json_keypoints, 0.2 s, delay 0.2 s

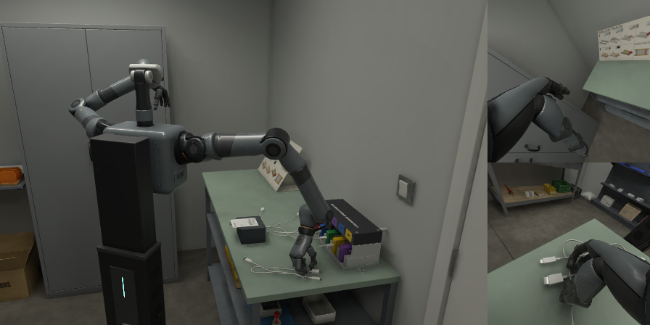R 80 -654 864, -5 -34 -94, -82 56 -16, 12, tips 17 27 108, 26 65 109, 6 44 75, -13 40 66. L 521 206 1385, 0 0 -100, -100 0 0, 96, tips 17 13 122, 29 -106 123, 6 -107 125, -18 -107 121. Base. Camera -1116 -776 1668, 91 29 -30, 31 -95 1
{"right": {"points": [85.3, -613.5, 976.9, 92.4, -662.8, 866.6, 66.6, -645.2, 861.6], "thumb": [17.3, 26.7, 107.6], "index": [25.7, 65.5, 108.8], "middle": [5.6, 44.1, 75.2], "ring": [-13.1, 40.1, 66.3]}, "left": {"points": [520.9, 206.5, 1505.1, 462.8, 206.5, 1385.1, 578.8, 206.5, 1385.0], "thumb": [16.9, 12.7, 121.9], "index": [29.1, -106.0, 123.5], "middle": [5.6, -106.9, 124.6], "ring": [-18.0, -107.0, 121.0]}, "base": [0.0, 0.0, 0.000]}

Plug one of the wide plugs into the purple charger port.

{"right": {"points": [85.3, -613.4, 972.7, 92.0, -662.5, 862.4, 67.2, -645.7, 857.6], "thumb": [17.2, 28.7, 107.6], "index": [25.6, 63.3, 109.1], "middle": [5.6, 44.1, 75.3], "ring": [-13.3, 40.2, 66.3]}, "left": {"points": [521.0, 206.8, 1505.0, 462.9, 206.7, 1385.0, 578.9, 206.7, 1384.9]}}
